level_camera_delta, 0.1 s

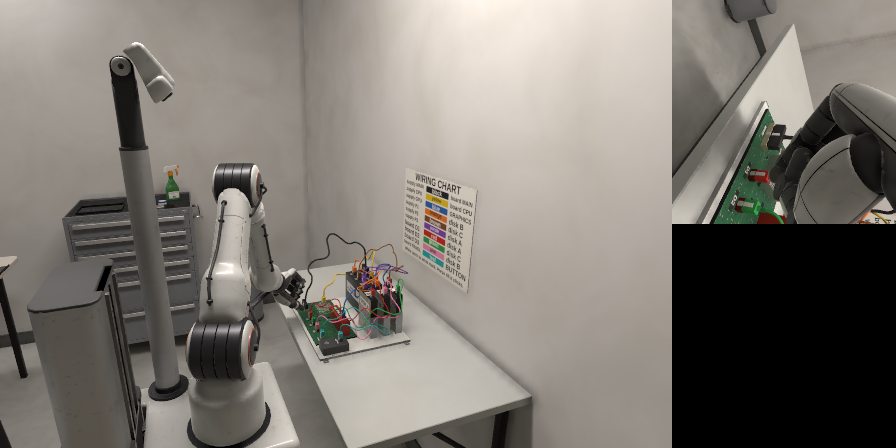R -132 730 1363, 59 77 25, -34 -5 94, 0, tips 30 62 114, 25 68 177, 9 62 106, -14 57 94, -32 55 85. Base. Camera 814, 0 29 96, 100 1 0

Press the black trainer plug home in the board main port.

R481499544506500499500t501500500i499501500m500500500r500500500l500501500 B500500500
